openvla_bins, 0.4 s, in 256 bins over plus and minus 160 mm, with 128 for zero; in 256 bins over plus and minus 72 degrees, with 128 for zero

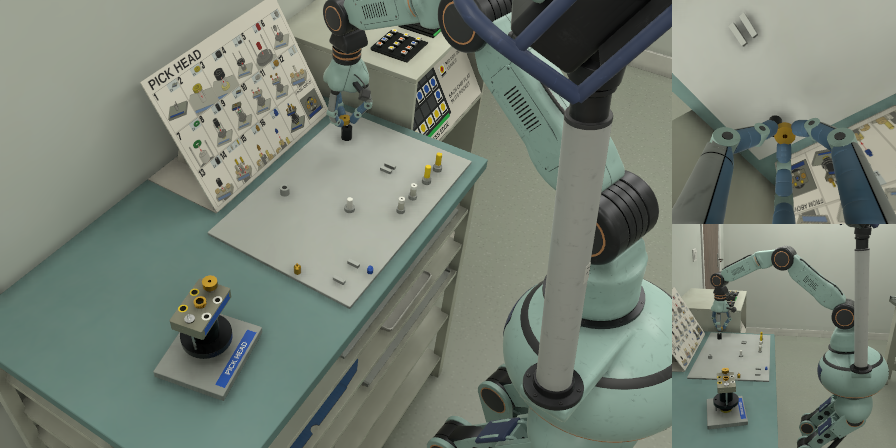R 20 -235 1595, -1 71 71, -99 -8 7, 19, tips 0 -17 146, 15 10 146, -15 9 146. Base. Camera 1041, 1 -71 -70

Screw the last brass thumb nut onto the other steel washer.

104 160 78 128 100 101 8 128 128 128 128 128 128 128 128 128 128 128 128
